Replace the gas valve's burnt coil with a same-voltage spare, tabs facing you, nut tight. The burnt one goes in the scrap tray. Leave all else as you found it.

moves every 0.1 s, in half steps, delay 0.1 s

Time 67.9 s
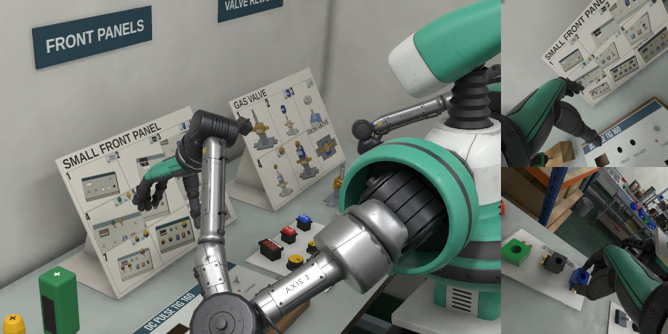C524 R597687607500600499584499446015t515525625i515568626m506544574r490540566l479539560e649608611 L471645515500600501578500438096t515512623i521394624m504394625r487393622l472396602e498646431

Rt502521493i504478492l501500497
Rt502522493m500500497r500500497
Ri503480493m500500497r500500497l501501497
Rm500500497
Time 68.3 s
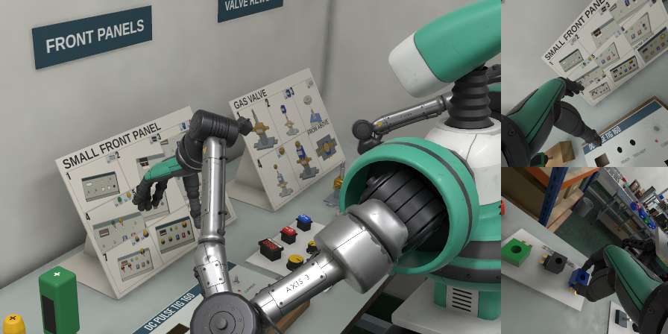C524 R597688607500600499584499446014t515525624i517564625m506544571r490540563l479539557e649608611 L471645515500600501578500438096t515512623i521394624m504394625r487393622l472396602e498646431

Ri502479493m500500497r500500497l500500498
Rm500500497l500500498
R500496500m500500497r500500497l500500498
R500490500
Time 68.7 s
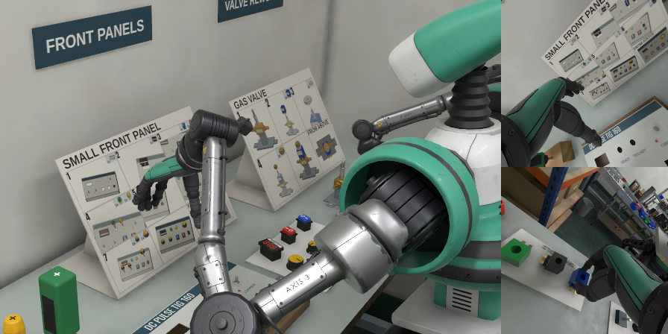C524 R597687607500600499584499446014t515526624i516565625m506544566r491540559l479540554e649608611 L471645515500600501578500438096t515512623i521394624m504394625r487393622l472396602e498646431

R500482500m500500497r499501498l500501498
R500474500
R500468500
R500462500m500501499r500502499l500501499
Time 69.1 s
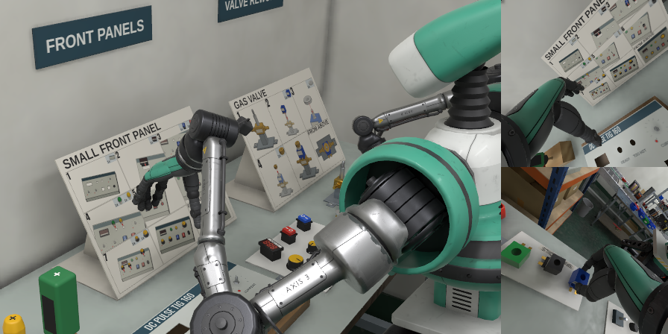C524 R597684607500600499584500446014t515526624i516565625m507544563r490541557l479541552e650607610 L471645515500600501578500438096t515512623i521394624m504394625r487393622l472396602e498646431

R497462502500492500500
R490466510500466500500
R480472521500438500500e472480509
R473470528500416500500
